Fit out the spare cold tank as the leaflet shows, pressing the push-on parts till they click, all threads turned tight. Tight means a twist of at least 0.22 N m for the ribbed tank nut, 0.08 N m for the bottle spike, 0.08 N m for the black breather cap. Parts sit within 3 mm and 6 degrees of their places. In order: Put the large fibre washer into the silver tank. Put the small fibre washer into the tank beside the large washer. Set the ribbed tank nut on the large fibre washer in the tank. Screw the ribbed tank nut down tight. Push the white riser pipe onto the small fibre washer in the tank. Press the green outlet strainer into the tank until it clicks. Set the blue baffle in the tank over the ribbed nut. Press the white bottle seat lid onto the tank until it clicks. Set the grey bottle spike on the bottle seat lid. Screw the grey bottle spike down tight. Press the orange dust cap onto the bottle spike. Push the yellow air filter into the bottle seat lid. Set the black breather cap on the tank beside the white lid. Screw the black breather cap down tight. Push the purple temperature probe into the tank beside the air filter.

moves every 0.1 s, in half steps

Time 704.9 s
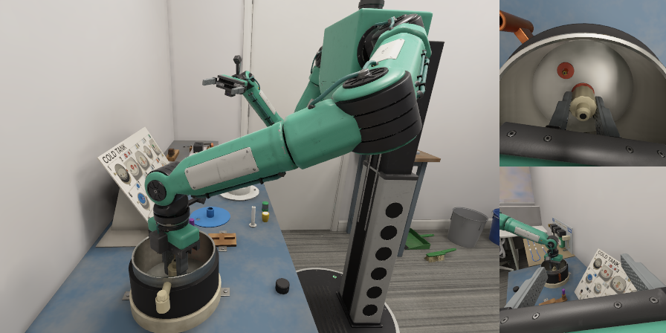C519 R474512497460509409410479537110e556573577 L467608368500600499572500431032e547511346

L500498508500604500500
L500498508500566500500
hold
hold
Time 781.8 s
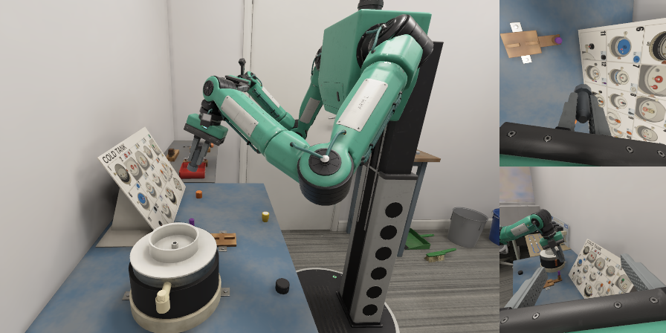C519 R478512539460509409410478537110e569568600 L464564435465594502407465515017e542546373

L506480377507448494500
L506484377507450488500e528460439
L508488376508450482500e522454441
L510490376509448477500e518466458
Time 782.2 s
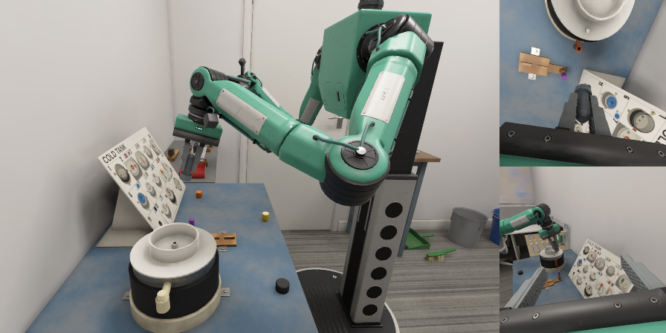C519 R478512539460509409410478537110e569568600 L465561408476597497406475476017e549539360

L512496377510448473500
L511502380510454473500
L509510382508460475500e513468470
L508520386506474482500e517460463
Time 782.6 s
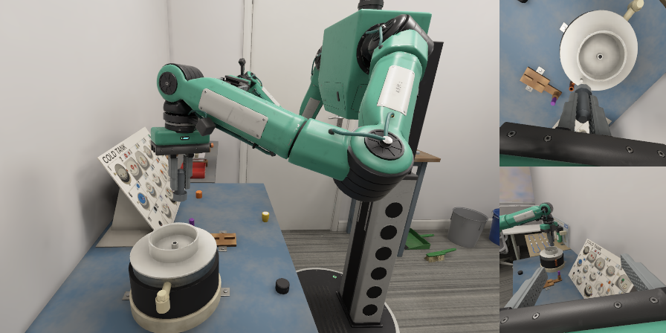C519 R478512539460509409410478537110e569568600 L467563381496600499417496445017e553533354

L507530399503486489500e519470470
L506536433
L504536466
L501522489500500500500
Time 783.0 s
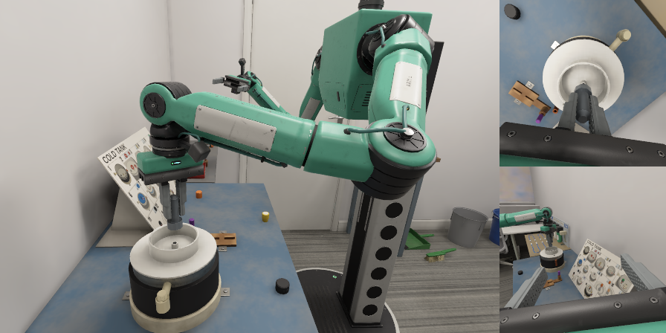C519 R478512539460509409410478537110e569568600 L468571368499600500419499442017e557530349

L500506502
L501498504
hold
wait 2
L503498503
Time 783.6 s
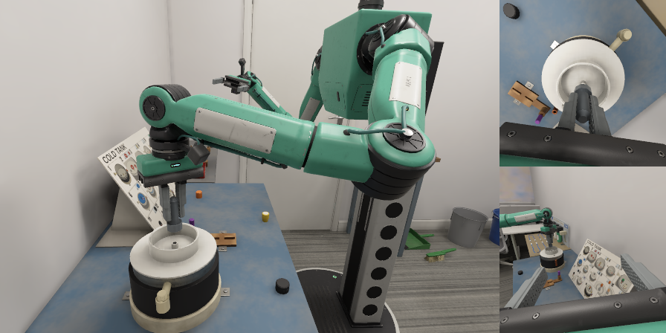C519 R478512539460509409410478537110e569568600 L467571368499600500419500442017e558530349

L503498505
hold
hold
hold
L500514502
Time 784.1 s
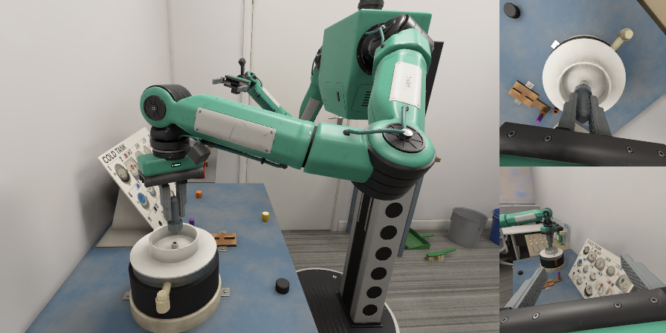C519 R478512539460509409410478537110e569568600 L467571369499600500419500442017e558530349

L498532500
L498538500
L498534500
L500528500
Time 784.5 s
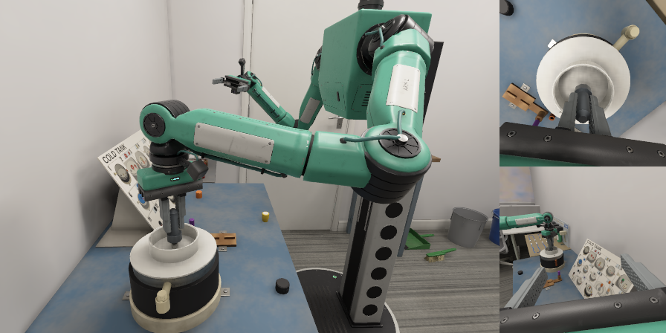C519 R478512539460509409410479537110e569568600 L467579369500600500419500442017e558533351

L502520501
L503510503
hold
hold
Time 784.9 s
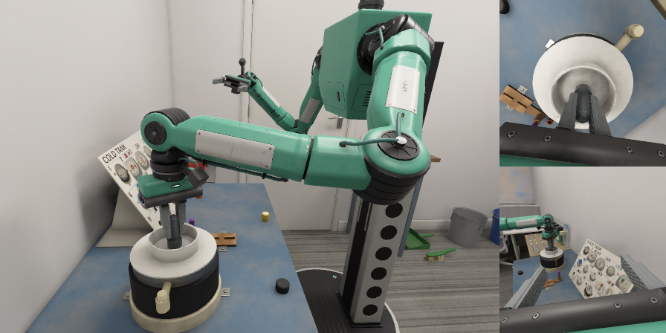C519 R478512539460509409410478537110e569568600 L467581369499600500419499442017e558533351

L502502501500546500500
L502502501500594500500
L500502502500612500500
L500502502499612502500
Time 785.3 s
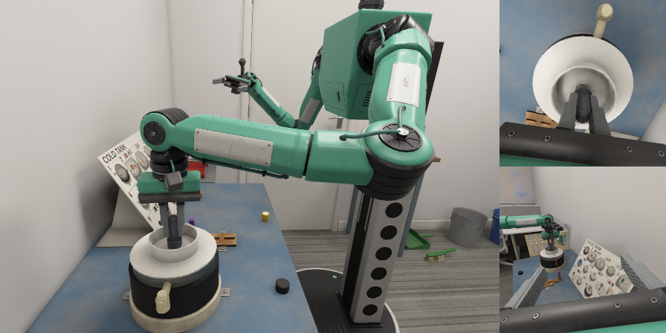C519 R478512539460509409410478537110e569568600 L467581369500600500400500493017e557530349

L500502502499612502500
L500502500500612502500
L500502500500612502500
L500502502499612502500
